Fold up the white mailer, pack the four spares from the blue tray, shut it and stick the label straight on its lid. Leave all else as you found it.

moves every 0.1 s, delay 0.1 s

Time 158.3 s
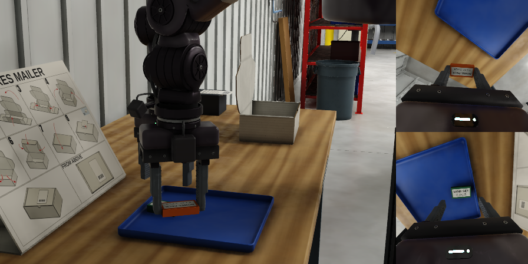C513 R486584501500600500411500545081e505484566 L494577446500600500598500521055e550466419

R501499501500476500500
R501499501500467500500 L501498501
R501499502500462500500
R500499501500458500500
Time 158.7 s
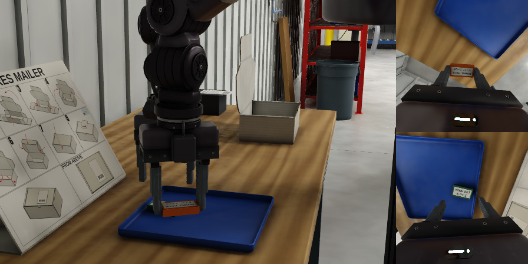C513 R486584501500600500400500507079e505481565 L494577446500600500598500521055e550466419

R501499501500456500500
R501499501499455500500e500486492
R501499502500456500500
R501499502500460500500
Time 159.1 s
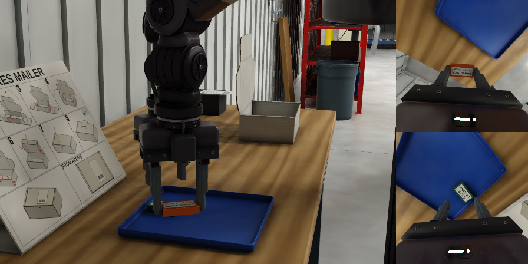C513 R486584501500600500418500443058e504476562 L494577446500600500598500521055e550466419

R502501500500467500500
R500509499500477500500
R499518497499486500500
R500522497499493500500
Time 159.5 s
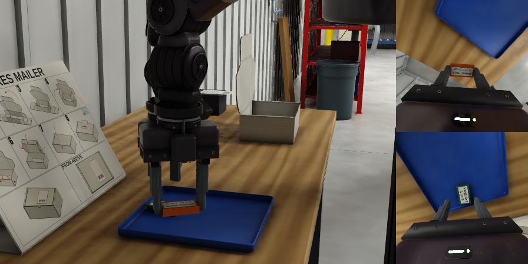C513 R486587500500600500451500413058e505473559 L494577446500600500598500521055e550466419

R501521499e507522492
R501519501e507521495
R501516502
R501508501
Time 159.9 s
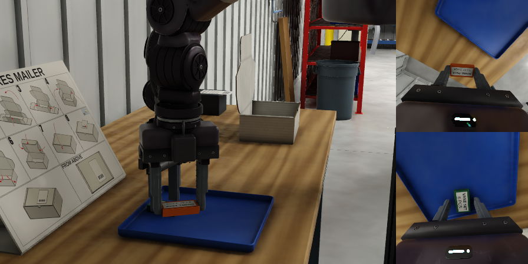C513 R485596500501600500454500411058e508481556 L494577446500600500598500521055e550466419

hold
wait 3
R501499502500500500468
hold
hold
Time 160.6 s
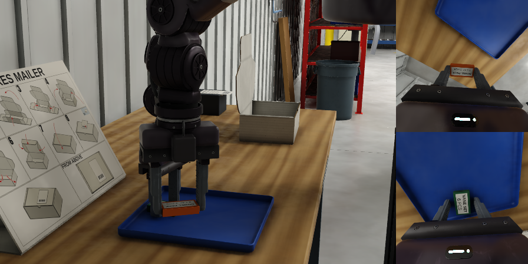C513 R486598500500600500454500411058e509483555 L494577446500600500598500521055e550466419

hold
hold
hold
R502490502500502500500 L501499501499497500500
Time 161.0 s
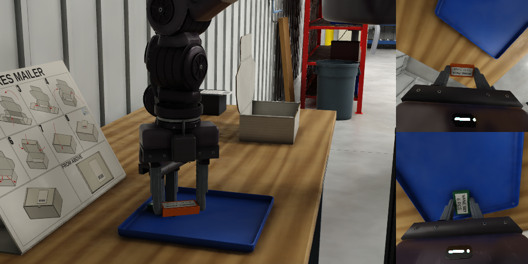C513 R486598500500600500454500411035e509483555 L494577446500600500598500521055e550466419

R503473502500505500500 L501499501499493500500
R508462505500510500500 L501499501500492500500
R517462510500514500500
R524464513500516500500
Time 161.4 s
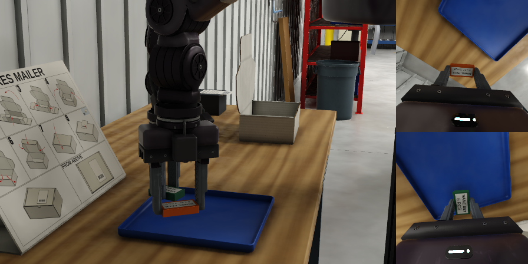C513 R487588500500600500447500415035e505476560 L493577446500600500596500529055e550467419

R527465514500517500500
R528466514500517499500
R528467514500517499500e495485517
R521475511501513500500e498487510
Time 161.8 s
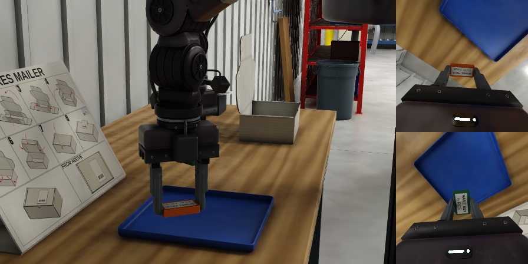C513 R498572506500600499427499432035e501469572 L494577446500600500595500530055e550467419

R510488505e500496503
R503498501500501499500
R501500501
hold
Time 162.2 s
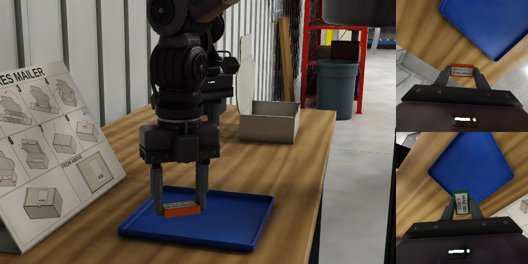C513 R503566508500600500420500441035e501466575 L494577446500600500595500530055e550468418

hold
hold
R502500501 L501498502
R502500501 L501499502
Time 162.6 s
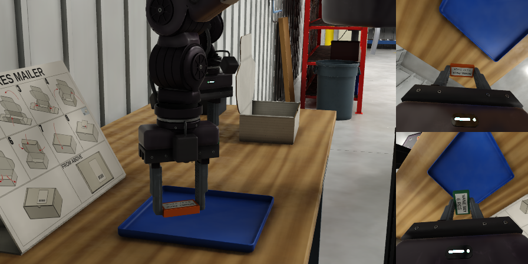C513 R503566508500600500420500441035e501466576 L494577446500600500595500530055e550468418

L501499502
hold
hold
hold
B497497497
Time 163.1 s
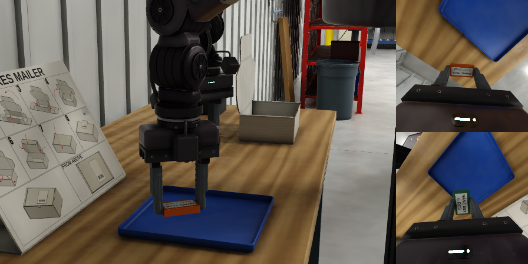C513 R504566508500600500420500441035e501466576 L494577447500600500595500530055e550468418

B492491492
B486484485
B479478479
B474472474
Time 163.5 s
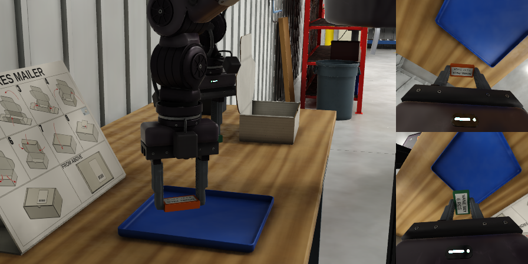C513 R506566517500600500418500443035e504466583 L494577455500600500596499527055e550467424

B469466470
B465462465
B461459461
B458456458
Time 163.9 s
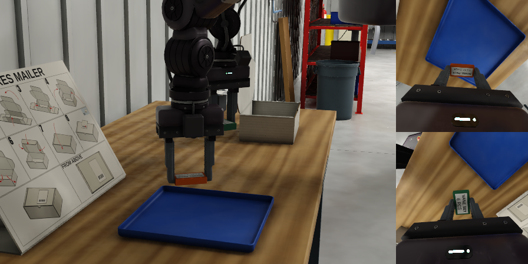C513 R516566545500600500412500452035e520466609 L498577486500600500599500517055e550467446

B455454456
B453452454
B452451453
B453451453
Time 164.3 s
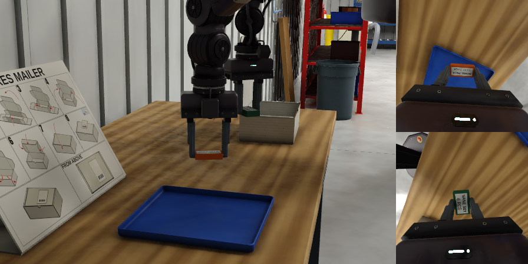C513 R535566582500600500407500464035e546466643 L508577525500600500600500503055e554467478

B454452454
B455453455
B457456457
B460459461
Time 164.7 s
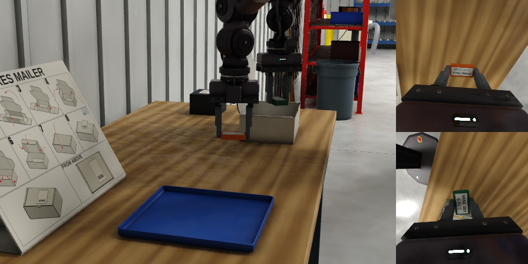C513 R558566616500600499402500478035e579466675 L524577564500600500599500489055e563468511

B464463465
B469467469
B474472473
B480477478
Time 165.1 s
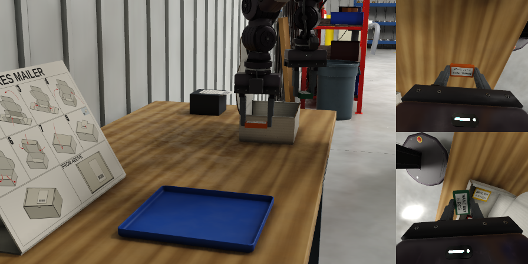C513 R579566639500600499401500488035e607466697 L540576591500600500598500479055e574468536

B485483484
B491490491
hold
hold
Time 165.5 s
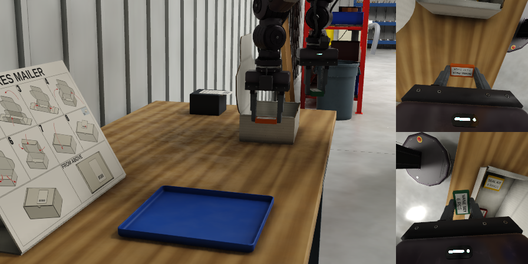C513 R588566648500600499400500492035e621466706 L547577601500600499597500474055e579468547

hold
hold
hold
hold
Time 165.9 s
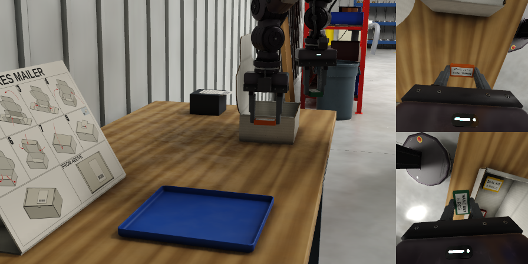C513 R587566647500600500400500492035e621466706 L546577600500600500597500475055e579468547

hold
hold
hold
hold
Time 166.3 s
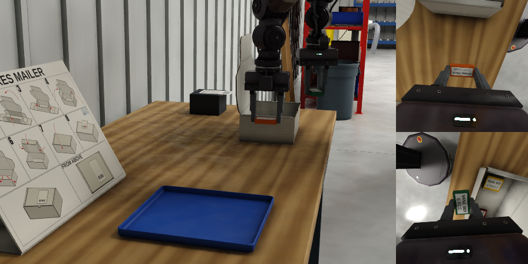C513 R588566647500600500400500492035e621466706 L546577601500600500597500475055e579468547

R485504513500506500500
R468509525500512500500e500504498
R462511530500514500500e497505494
R462511529500514501500
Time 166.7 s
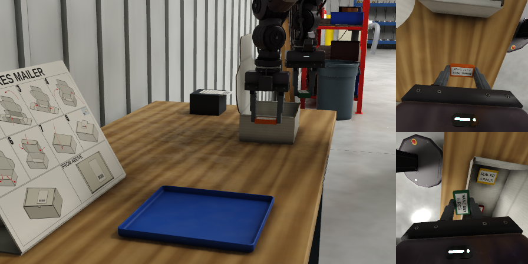C513 R578568654501600500400501504035e621467706 L546576601500600500597500475055e579467547

R463510528500514501500
R466508526500513501500
R480505516500508501500
R495501506
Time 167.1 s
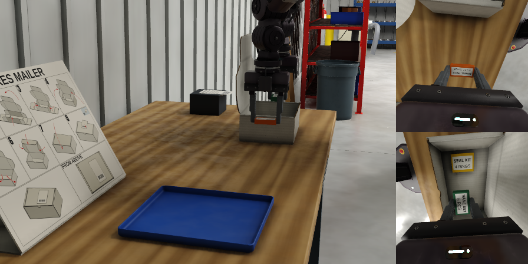C513 R562573666500600500403500524035e620471702 L546577601500600500597500475055e579467547

hold
hold
R500518501501501500500
R498537502
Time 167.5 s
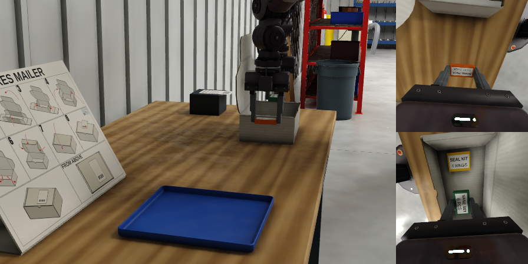C513 R561574666499600500403500525035e619472702 L546577601500600500597500475055e579467547

R500542501
R501538501
R502532500
R502525500
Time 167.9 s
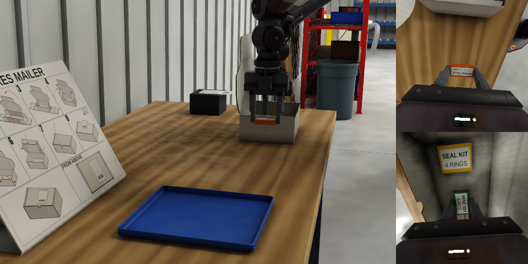C513 R561592667500600501403500526035e619482694 L546577601500600500597500475055e579467547

R502513500
hold
R502499501
hold
R502499501500500500516
hold
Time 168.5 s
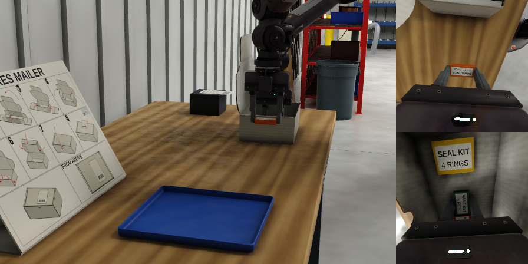C513 R561598667500600501403500526035e619487691 L546577601500600500597500475055e579467547

hold
hold
hold
hold
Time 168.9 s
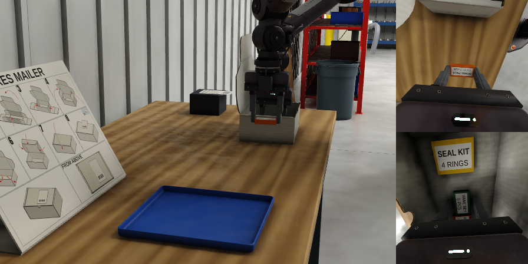C513 R561598667500600501403500526051e619487691 L546577601500600500597500474055e579467547

R503496501
R502480501e496486504
R502463501
R502456501
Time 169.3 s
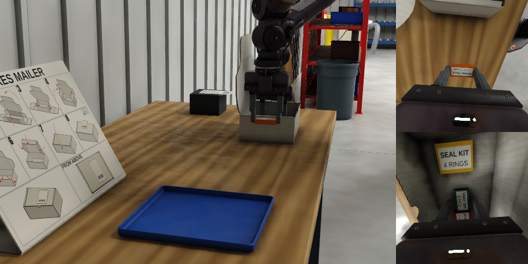C513 R561592667500600501403500525051e619484692 L546577601500600500597500475055e579467547

R503458501500498500500
R503466503499491500500
R504475507498485501500 L502498504
R507483514498483501500 L505497521
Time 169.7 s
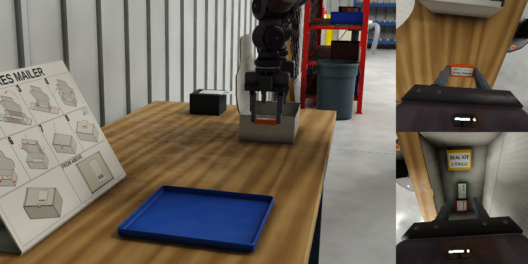C513 R561575668499600500401499516051e619473701 L546577601500600500597500475055e579467547

R510488519499482502500 L509496540
R512491523499482502500 L512496550
R512492524498482502500 L512496551
R512491523498482502500 L512496549e497505542
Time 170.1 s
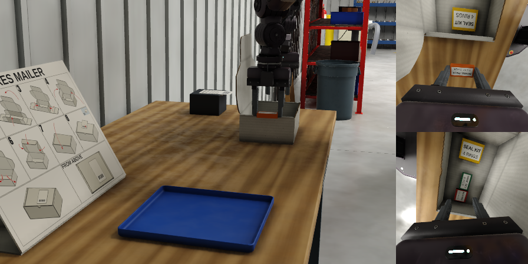C513 R565570676497600497401496489051e624466711 L550576618500600500597500474055e577468557

R513491523499482502500e512486518 L511496548e499502545
R513492522499483502500 L511495547
R512492522498483502500 L511495548
R512492523498482502500 L511496548
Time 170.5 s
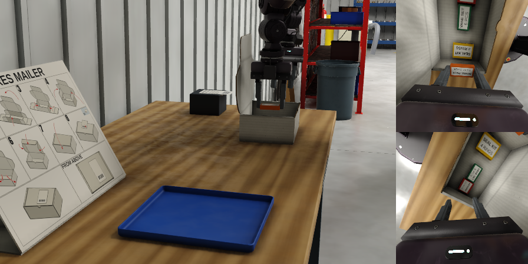C513 R570567686494600494408493462051e630460721 L555574640500600500597500475055e577470576

R512492523499482502500 L511497545
R513492523499483501500 L507498527
R513491522498483502500 L503498508501500501500
R512491521499482502500e517499515
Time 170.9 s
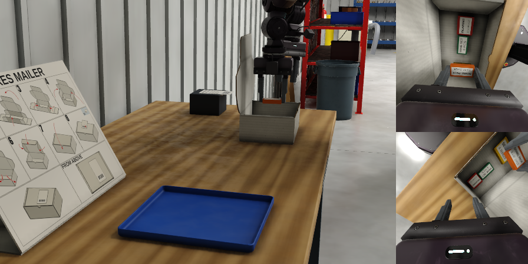C513 R575564696494599490420489442051e638456728 L558573656500600499597499474055e580472592

R512491521499482502500
R512493522499482502500e516500512
R512492523499482502500e516501511
R512492523499482501500e515500510
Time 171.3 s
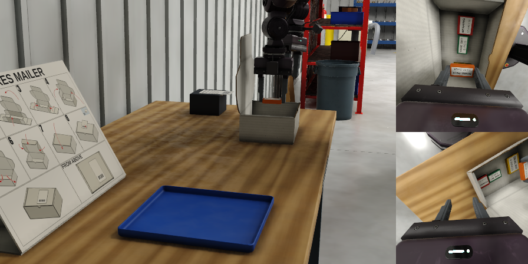C513 R581561707494599486442485420051e647455735 L558573655500600500597500475055e580472591

R512492520499484501500e511500507
R507495511499490501500
R503498502
hold
